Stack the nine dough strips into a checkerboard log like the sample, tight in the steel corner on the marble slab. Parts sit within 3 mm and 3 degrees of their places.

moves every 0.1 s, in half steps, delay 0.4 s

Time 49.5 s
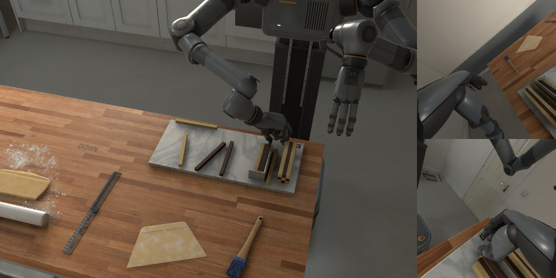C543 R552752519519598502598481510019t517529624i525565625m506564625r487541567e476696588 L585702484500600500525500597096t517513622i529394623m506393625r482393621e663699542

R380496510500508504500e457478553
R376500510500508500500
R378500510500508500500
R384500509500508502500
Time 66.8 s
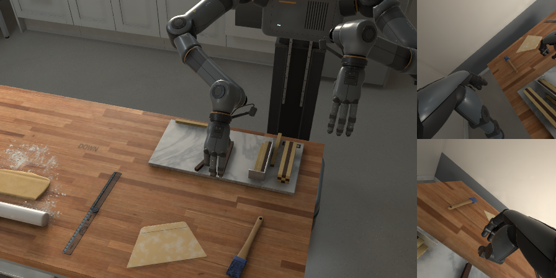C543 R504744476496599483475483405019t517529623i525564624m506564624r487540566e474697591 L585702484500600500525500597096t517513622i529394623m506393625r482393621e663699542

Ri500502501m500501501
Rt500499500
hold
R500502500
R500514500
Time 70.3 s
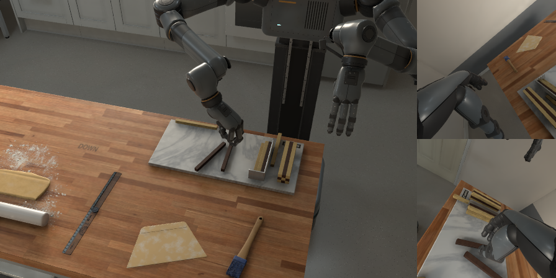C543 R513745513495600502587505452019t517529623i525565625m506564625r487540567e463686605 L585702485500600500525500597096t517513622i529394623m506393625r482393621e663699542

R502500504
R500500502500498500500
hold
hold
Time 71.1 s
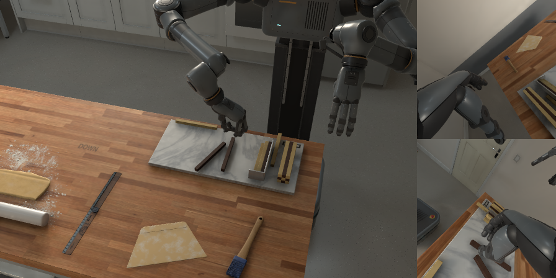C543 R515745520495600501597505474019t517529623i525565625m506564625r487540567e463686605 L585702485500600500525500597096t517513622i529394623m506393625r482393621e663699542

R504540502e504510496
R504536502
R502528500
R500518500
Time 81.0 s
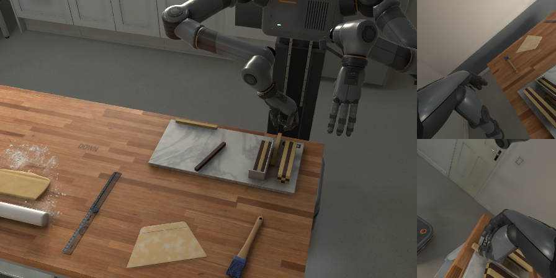C543 R556744526495600501596505473019t517529623i525565625m506564624r487541566e471688592 L585702484500600500525500597096t517513622i529394623m506393625r482393621e663699542

R500522494
R498534494
R498542494500498500500
R498538496
R500530498
R500520500
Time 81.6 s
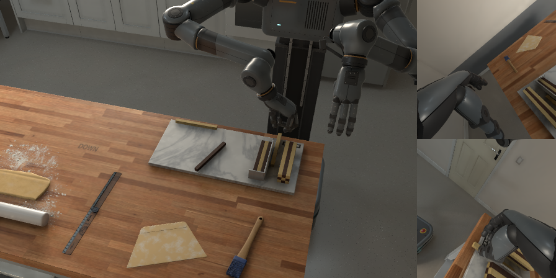C543 R556748525495600501596505473019t517529623i525565625m506564624r487541566e472691591 L585702485500600500525500597096t517513622i529394623m506393625r482393621e663699542

R500512502
hold
R500502500
Rt500502500i500495499m500499500
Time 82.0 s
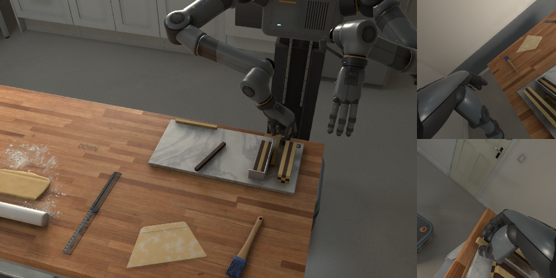C543 R555755524495600502596505474019t517529623i525565625m506564624r487541566e473694591 L585702484500600500525500597096t517513622i529394623m506393625r482393621e663699542

Rt500504500i499493499m500497500
Rm500497501
Rt500504500i500495500m500497501
Rt500499500i500498500m500496501
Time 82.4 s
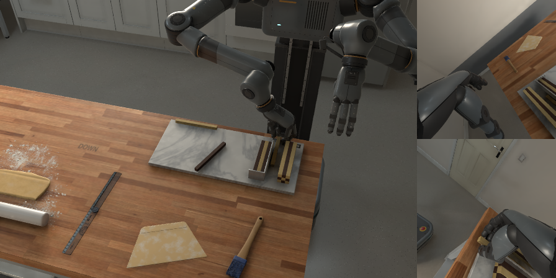C543 R555756524495600501596505474018t517529623i525564625m506564624r487541566e473694591 L585702485500600500525500597096t517513622i529394623m506393625r482393621e663699542

Ri500501500m500496500
Rm500495500
Rm500495500
Rt500502500i500499500m500500499
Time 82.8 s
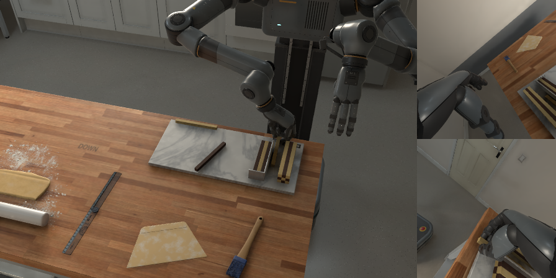C543 R555756524495600501596505474011t517532624i524558625m506560625r487541566e473694591 L585702485500600500525500597096t517513622i529394623m506393625r482393621e663699542

Rt500507498i500496499m500500499r500500498
Rt500508498r500500497
Rm500498500r500500497
Rt501504499r500500497
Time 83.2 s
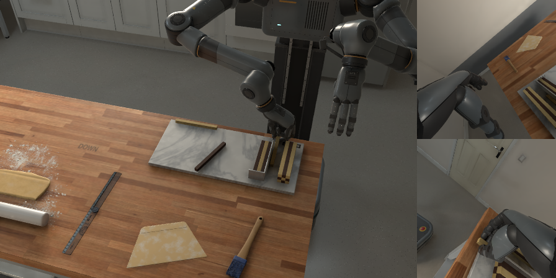C543 R555756524495600501596505474011t517530624i525559625m506556624r487541566e473694591 L585702485500600500525500597096t517513622i529394623m506393625r482393621e663699542

Ri500497499r500500497
Rm500498499r500500497
hold
R502500500t500504499r500501498
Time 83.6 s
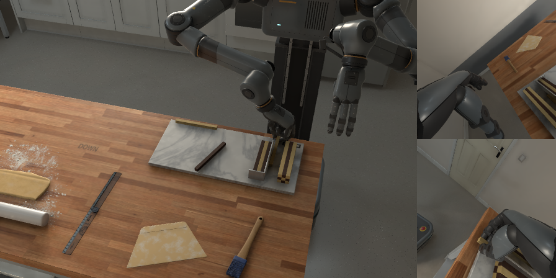C543 R555756524495600501596505474008t517533623i524558624m506557624r487541563e473694591 L585702485500600500525500597096t517513622i529394623m506393625r482393621e663699542

R506494500
R506480500
R504466498
R502458498
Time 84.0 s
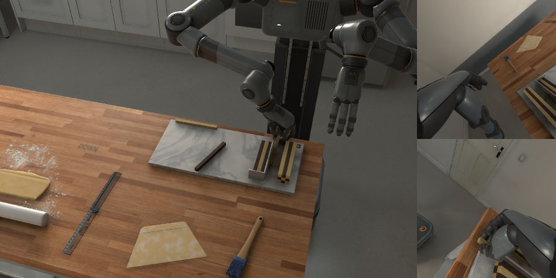C543 R555756524495600501596505474007t517533623i524557624m506556624r487541560e473694591 L585702485500600500525500597096t517513622i529394623m506393625r482393621e663699542

R500458500e496474496
R500466500
R500480500
R500490500
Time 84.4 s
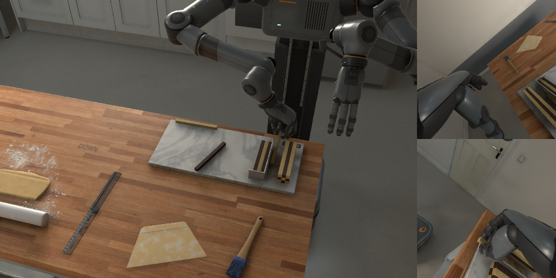C543 R556750524495600501596505474007t517533623i524557624m506557624r487542559e473692590 L585702484500600500525500597096t517513622i529394623m506393625r482393621e663699542

hold
hold
hold
hold
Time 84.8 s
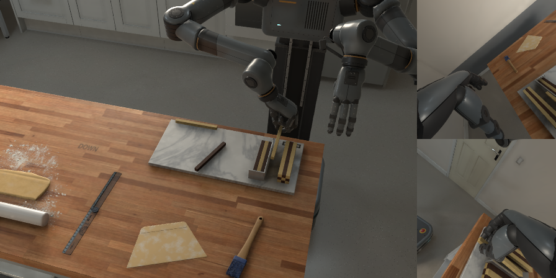C543 R556745524495600501596505474007t517533623i524557624m506557624r487542559e472689590 L585702485500600500525500597096t517513622i529394623m506393625r482393621e663699542

R494488500494500502500
R486478497488498503500
R465482490490498503500
R451494485496496502500
R461506486498498500500
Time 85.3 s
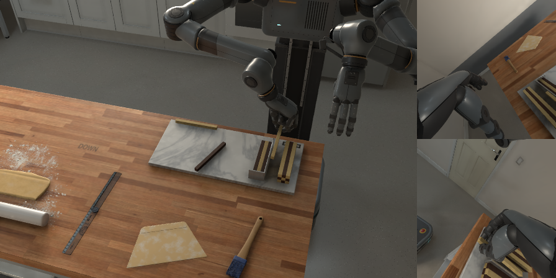C543 R556744524494600500596505474007t517533623i524557624m506557624r487542559e472688591 L585702484500600500525500597096t517513622i529394623m506393625r482393621e663699542

R484512493
R496510498
R500504500
hold
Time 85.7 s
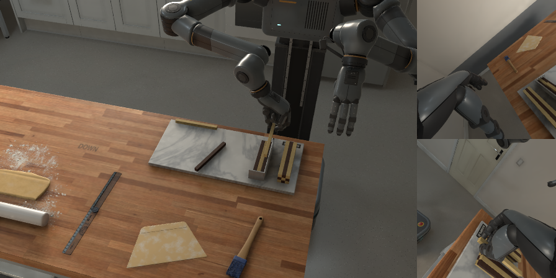C543 R548742521493600495597505475007t517533623i524557624m506557624r487542559e469687594 L585702485500600500525500597096t517513622i529394623m506393625r482393621e663699542

hold
hold
R502512500498496500500
R504524500498494500500
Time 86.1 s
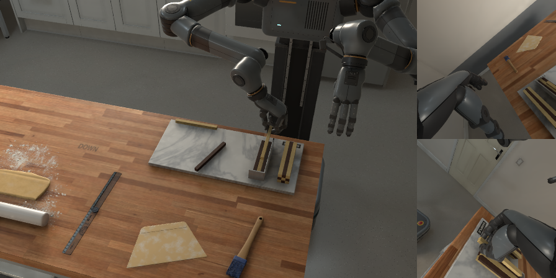C543 R547744521493600495597505475007t517533623i524557624m506557624r487542559e469687594 L585702485500600500525500597096t517513622i529394623m506393625r482393621e663699542

R506526502
R506522500500498500500
R504516500
R502512500t500503500i500498500
R502506500t500501500i500499500m500499500
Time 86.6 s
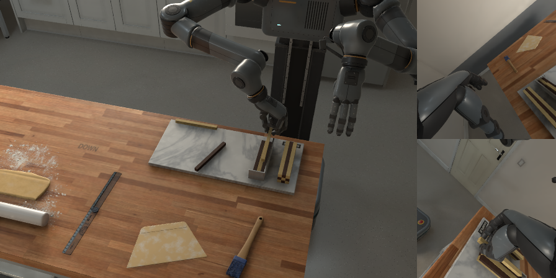C543 R548747521493600494597505478007t517533623i524557624m506557624r487542559e469689594 L585702485500600500525500597096t517513622i529394623m506393625r482393621e663699542

Rt500499500i500501500m500501500
Ri500502500m500502500
R500500500t500498500i500502500m500503500
Rt500498500i500503500m500503500
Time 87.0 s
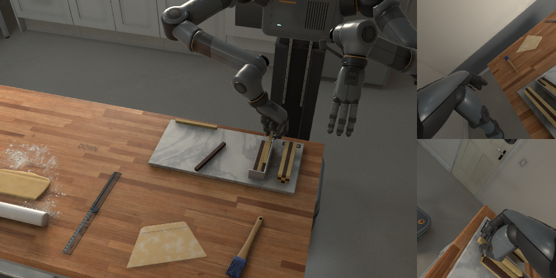C543 R548751521493600494597505478008t517533623i524557625m506557624r487542559e470691593 L585702484500600500525500597096t517513622i529394623m506393625r482393621e663699542

Rt500497500
Rt500499500i500504500m500504500r500499503
Rm500504500r500499505
Ri500503500r500499505
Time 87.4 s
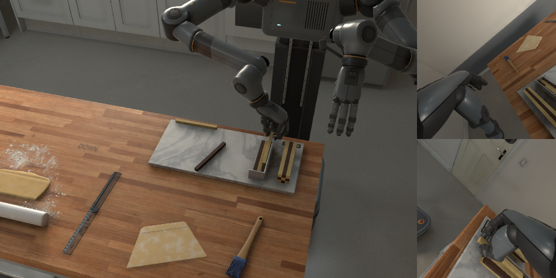C543 R549751520493600494597505478012t517531623i525559624m506559624r487542559e470691593 L585702485500600500525500597096t517513622i529394623m506393625r482393621e663699542

Rr500500504
Rr500500503
hold
hold
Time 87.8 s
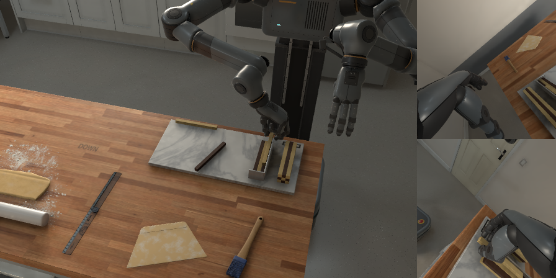C543 R549751520493600494597505478018t517529623i525563624m506563624r487541563e470691593 L585702485500600500525500597096t517513622i529394623m506393625r482393621e663699542

R501500508500494494500
R503500518501486488500
R504500532505474480500
R504500538506466474500
